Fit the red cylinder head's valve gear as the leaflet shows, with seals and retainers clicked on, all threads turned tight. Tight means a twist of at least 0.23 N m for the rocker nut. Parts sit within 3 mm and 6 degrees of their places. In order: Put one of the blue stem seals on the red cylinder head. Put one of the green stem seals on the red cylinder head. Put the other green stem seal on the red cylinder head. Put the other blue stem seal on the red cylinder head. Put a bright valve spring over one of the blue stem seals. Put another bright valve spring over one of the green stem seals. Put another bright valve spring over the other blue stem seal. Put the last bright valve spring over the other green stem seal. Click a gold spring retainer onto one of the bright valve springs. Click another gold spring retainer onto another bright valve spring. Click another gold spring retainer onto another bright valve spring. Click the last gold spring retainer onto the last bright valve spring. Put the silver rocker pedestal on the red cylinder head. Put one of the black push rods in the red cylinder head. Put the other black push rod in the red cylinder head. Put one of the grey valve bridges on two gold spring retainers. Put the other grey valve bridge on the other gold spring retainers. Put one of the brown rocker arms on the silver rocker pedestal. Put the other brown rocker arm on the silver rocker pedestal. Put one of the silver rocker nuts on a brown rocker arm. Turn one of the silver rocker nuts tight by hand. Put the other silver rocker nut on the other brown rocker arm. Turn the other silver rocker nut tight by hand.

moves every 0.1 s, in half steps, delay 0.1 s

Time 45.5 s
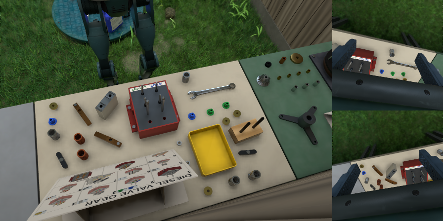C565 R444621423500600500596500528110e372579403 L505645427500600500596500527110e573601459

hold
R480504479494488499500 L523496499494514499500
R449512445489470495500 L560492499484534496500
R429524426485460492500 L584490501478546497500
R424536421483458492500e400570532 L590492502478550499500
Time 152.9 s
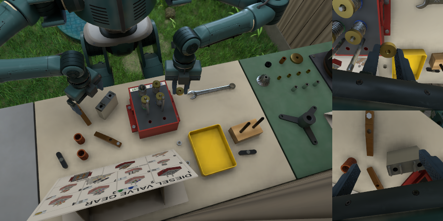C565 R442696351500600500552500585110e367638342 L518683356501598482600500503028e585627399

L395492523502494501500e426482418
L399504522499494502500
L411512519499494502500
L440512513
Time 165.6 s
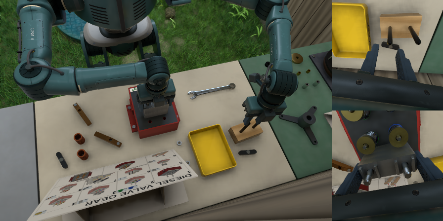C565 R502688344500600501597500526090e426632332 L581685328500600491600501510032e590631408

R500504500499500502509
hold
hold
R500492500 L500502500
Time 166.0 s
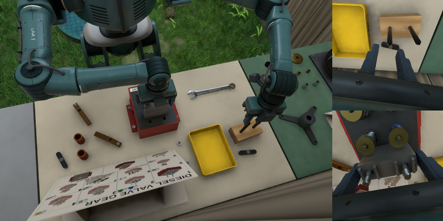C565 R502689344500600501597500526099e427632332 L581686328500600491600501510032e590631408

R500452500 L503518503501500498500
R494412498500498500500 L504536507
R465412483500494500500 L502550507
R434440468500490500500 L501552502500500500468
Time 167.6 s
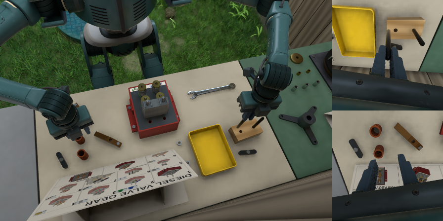C565 R440687313500600501588500548038e371633340 L573679330502600491599500513009e590628409

R416566458500490500500 L397480511502494501500
R420572460500492500500 L397484509502494501500
R433582465498492499500 L397484509500492500500
R447584474498492499500 L397484511500492500500
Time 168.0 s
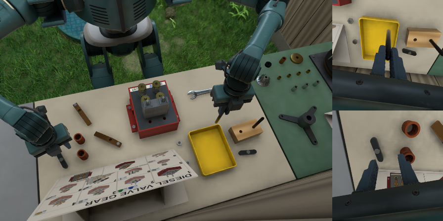C565 R423702304500600501584499554038e361637347 L552675332502600492599499517009e587625404

R470554487499494502500 L397484511499494502500
R489518495 L397486509501494502500
L397484509502494501500
L397482509500494500500
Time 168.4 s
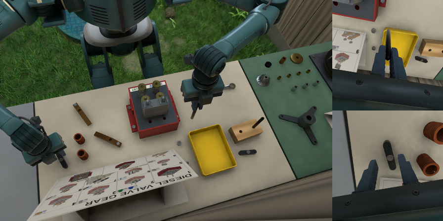C565 R417711302500600501582500557038e359641348 L530671335502600492597500522009e582623395

L401482510500494500500e455480453
L414484510499494502500e456478460
L444490506
L472494502
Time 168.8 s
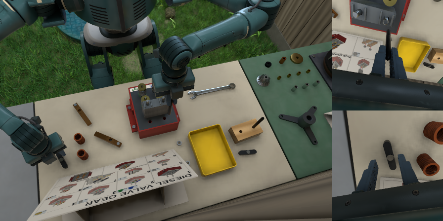C565 R417711302500600500582500557038e359641348 L510668337503600492596500527009e572619385

L492498500
L498498499500500500500
L500500500
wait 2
L500500500
L500514500
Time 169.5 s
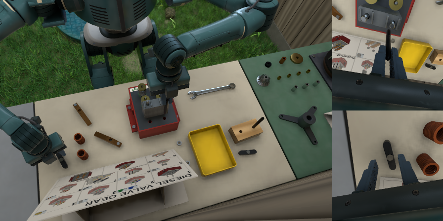C565 R417711302500600500582500557038e359641348 L508667337502600492596500527009e570618383

L501538498
L501552498
L501546498
L500534500
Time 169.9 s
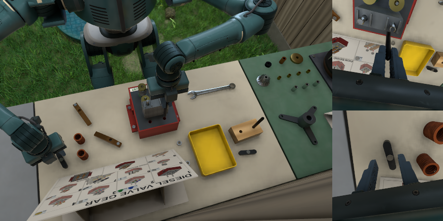C565 R417711302500600500582500557038e359641348 L508675337502600492596500527009e570622382

L500528500
L500520500
hold
L500502500
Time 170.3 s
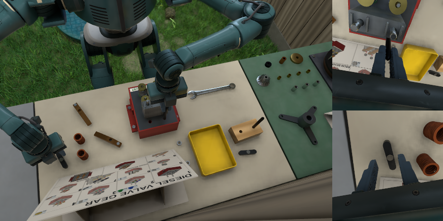C565 R417711302500600500582500557038e359641348 L508680337502600492596500527009e570624382

hold
hold
L501528498
L501552498
L501550496
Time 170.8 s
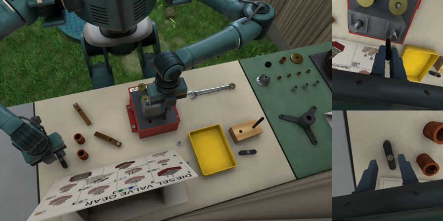C565 R417711302500600500582500557038e359641348 L508683337502600492596500527009e570625382

L501530498
L501514498
hold
hold
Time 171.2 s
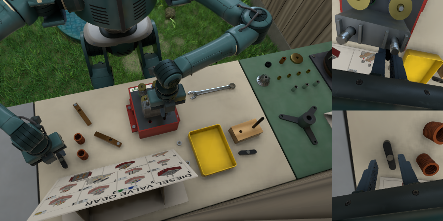C565 R417711302500600500582500557038e359641348 L508690337502600492596500527010e570629382

L501506498498500499510
hold
hold
hold
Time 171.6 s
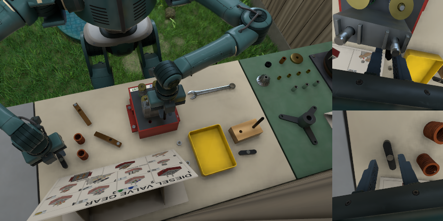C565 R417711302500600500582500557038e359641348 L508690336502600492596500527020e570629382

L500476500
L500434500
L519418499
L552438499
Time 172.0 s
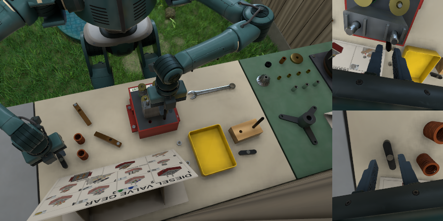C565 R417711302500600500582500557038e359641348 L509680336502600491596500527020e571624383

L584470500e541484545
L599492498
L602504499500500500512
L605510498
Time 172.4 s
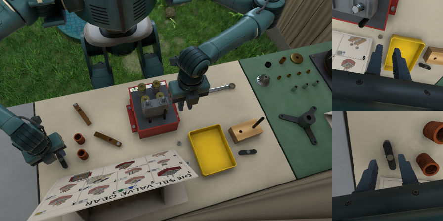C565 R417711302500600500582500557038e359641348 L526676336502600491596500527020e579623391

L605512498
L605514498
L603514497
L603514497
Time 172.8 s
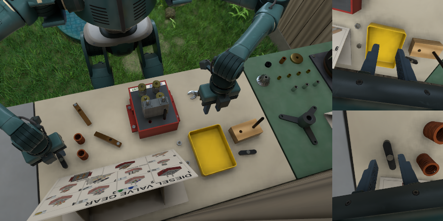C565 R417711302500600500582500557038e359641348 L549679335502600492596500526032e587626403

L603516497
L603516497e514504531
L602516499e511504526
L602516499e508502521
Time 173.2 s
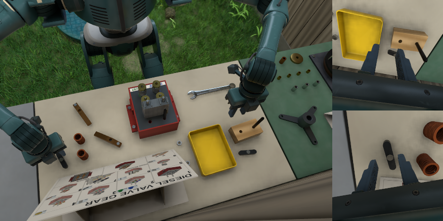C565 R417711302500600500582500557038e359641348 L570682335502600492596500526032e591628411

L601516499e506508514
L595514497e503510509
L573512499e501506502
L542508498
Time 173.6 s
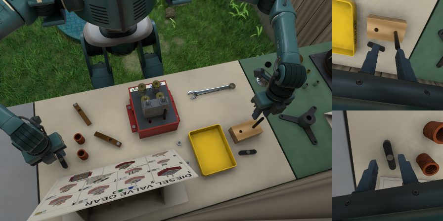C565 R417711302500600500582500557038e359641348 L591685334502600492596500526032e592630414

L517502499
hold
L502500501500498500500
hold
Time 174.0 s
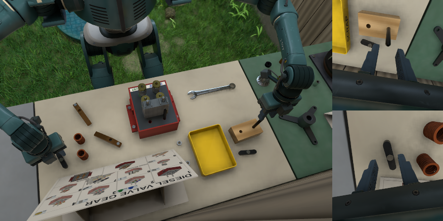C565 R417711302500600500582500557038e359641348 L595686334503600492596500526032e592630414

hold
L498516499
L498534499
L500550500
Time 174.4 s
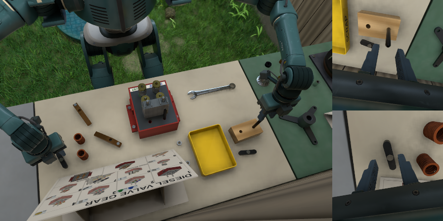C565 R417711302500600500582500557038e359641348 L595688334503600492596500527032e592631414

L500552500
L500534500
L500512500
hold
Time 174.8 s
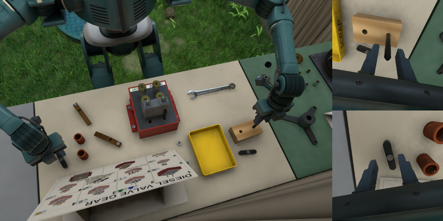C565 R417711302500600500582500557038e359641348 L595697334502600492596500527032e592634414

L500500500500500500468
hold
hold
hold
hold
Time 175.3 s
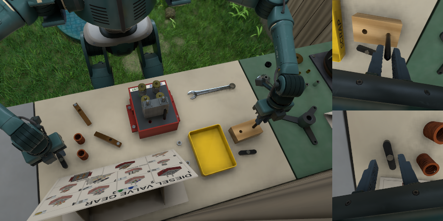C565 R417711302500600500582500557038e359641348 L595697334502600492596500527013e592634414

hold
L500492500
L500456500
L494416500
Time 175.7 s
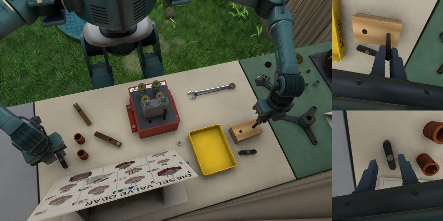C565 R417711302500600500582500557038e359641348 L595696334502600492596500527009e592634414

L468408501500504500500
L442420499500506500500
L421438499500506500500
L408450500502504501500e492474485
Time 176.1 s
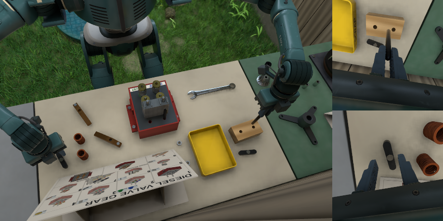C565 R417711302500600500582500557038e359641348 L589679334502600491597500525010e592629414

L401456498502504501500
L401458498499504502500
L400460499499506502500
L400462499
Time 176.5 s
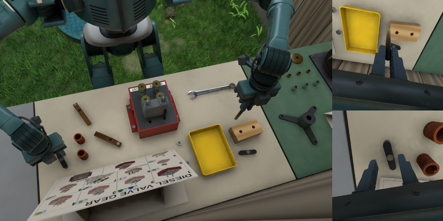C565 R417711302500600500582500557038e359641348 L568669334502600491598500522010e590624410

L397464496500504500500
L396468498500504500500
L398470499502506501500e468470455
L396470498
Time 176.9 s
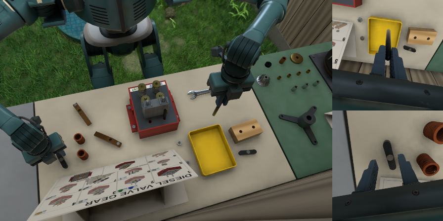C565 R417711302500600500582500557038e359641348 L544661334502600491598500518010e583618399

L394474498500504500500
L394480498500506500500
L394486498499506502500
L394492498499504502500
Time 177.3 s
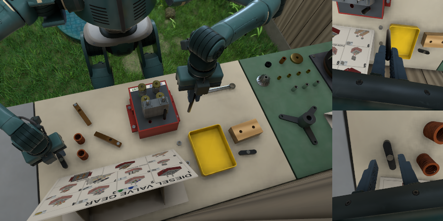C565 R417711302500600500582500557038e359641348 L524656334502600492599499515010e576614391

L396506498500504500500
L401524498500506500500
L425550499
L452566498499504502500e476520476
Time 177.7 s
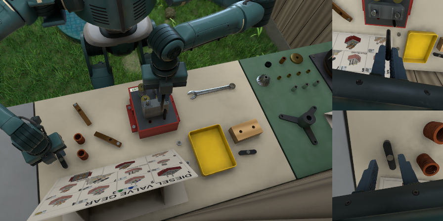C565 R417711302500600500582500557038e359641348 L502657333501600492599500512010e564612380

L475552499
L490526499
L496508501
hold
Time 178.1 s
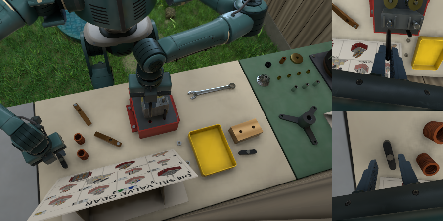C565 R417711302500600500582500557038e359641348 L495667333500600492600501510010e560616376

hold
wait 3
L502500501
hold
hold
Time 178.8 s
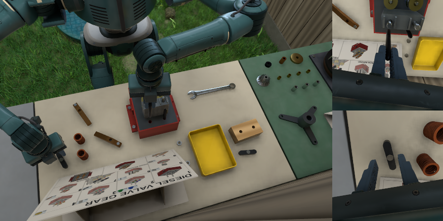C565 R417711302500600500582500557038e359641348 L495668333500600491600501510010e560616376

hold
L500524500
L501548498
L501552498
L500538500
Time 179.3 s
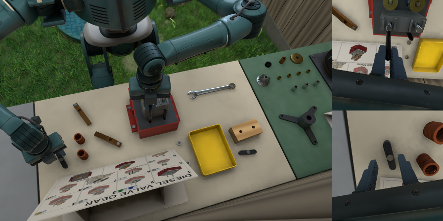C565 R417711302500600500582500557038e359641348 L495673333500600492600500510010e561618376

L499530502
L500524500
L500516500
hold
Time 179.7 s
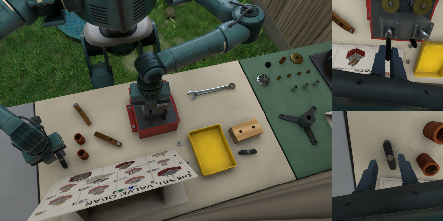C565 R417711302500600500582500557038e359641348 L495680333500600491600501510010e561622375

hold
hold
L501528498
L501552498
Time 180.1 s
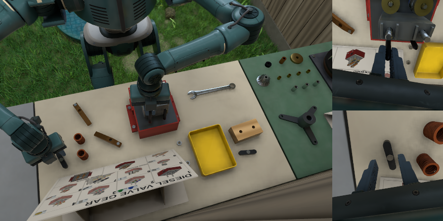C565 R417711302500600500582500557038e359641348 L495682333500600492600501510010e561623375

L500552500
L500530500
L500514500
hold
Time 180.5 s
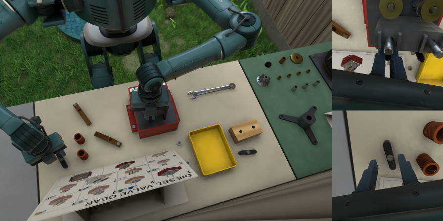C565 R417711302500600500582500557038e359641348 L495690333500600492600501510010e561627375

hold
L500504500501500498510
hold
hold
hold
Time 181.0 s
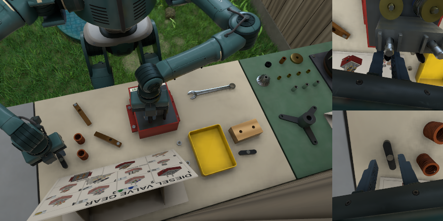C565 R417711302500600500582500557038e359641348 L495690333501600492600500510020e560627374

R504514499499498498500 L502474501
R511538493499496498500 L500430500
R511550493500496500500 L518416495498488501500
R507542496 L550444488498466499500
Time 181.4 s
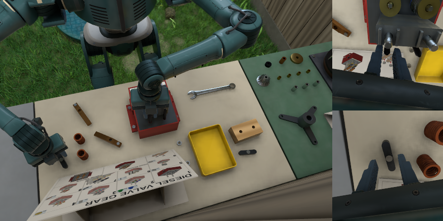C565 R418715301501600500582500558038e360642348 L495684333501600492600500510020e561624375

R502526499500500500469 L581484480498450499500
R500512500 L597510477498448499500
L605526475498452499518
L607532476499454498500e540508535
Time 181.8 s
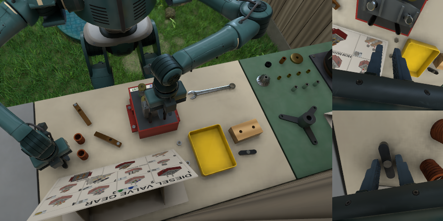C565 R419721301500600500581499558020e362645347 L513678329504599491590500543020e570623383

L605536475499456498500
L604534474497458497500
R500474500 L605538475497458497500
R502428501 L603536476499460498500
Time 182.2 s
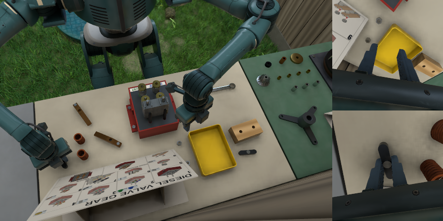C565 R419721301501600500581499558015e362645347 L532685324508599491574500567038e576625387

R512402514500502500500 L603538476499460498500
R531412543500508500500e491466503 L603538476499460498500
R550434565500512500500e501470496 L603540476499458498500
R565450578502512501500e512480489 L602542478497458497500
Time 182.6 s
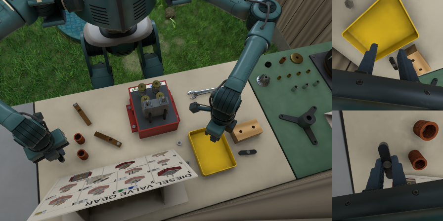C565 R422705305501600499583500556015e360639348 L555693319512599494551499586038e579629391

R572458580502510501500e527494481 L601544478499458498500
R577462577502510501500e533492474 L599544475499456498500
R580468576500512500500 L592550477499454496500
R585470573500512500500 L580562482499450496500
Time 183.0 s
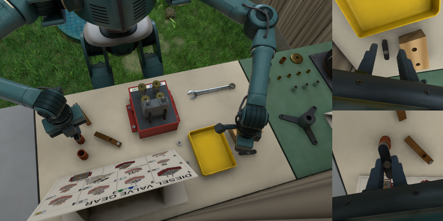C565 R437695321500600500587500549015e364636344 L576702314515599497521499598038e577634389

R588468570500510500500 L556550487499460498500
R588472568502510499500 L525526495499480498500
R591472565501510498500 L505504497
R594474561501510498500
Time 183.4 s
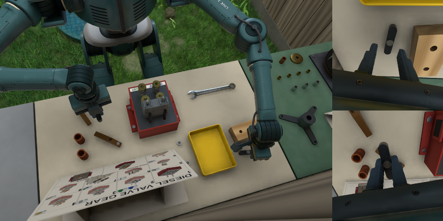C565 R457688338500600500591499541015e384634334 L589712311517598502494499600038e572641383

R596476558500510500500e608480474
R599480554500512500500
R598486550500512500500
R592496542501514498500
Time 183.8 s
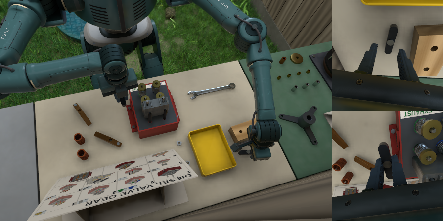C565 R475684349500600500594500535015e401631330 L589712311518598501494500600038e572640383

R572502530501512498500
R543502517
R519500506
hold
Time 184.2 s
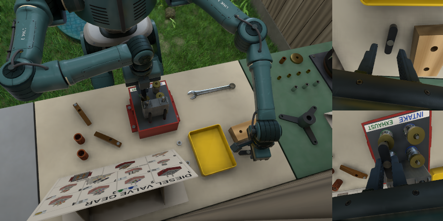C565 R491683357500600500596500527015e419631330 L589712311518598501494500600038e572640383

R500500500
hold
R500500500500502500500
R500500500
hold
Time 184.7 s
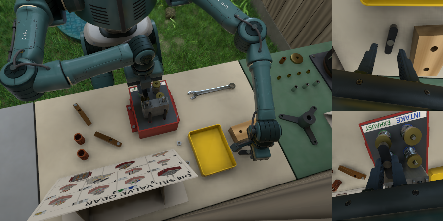C565 R491683357501600500596499527015e419631330 L589712311518598501494500600038e572640383

R498502499
R498508499
R498514501
R498520501
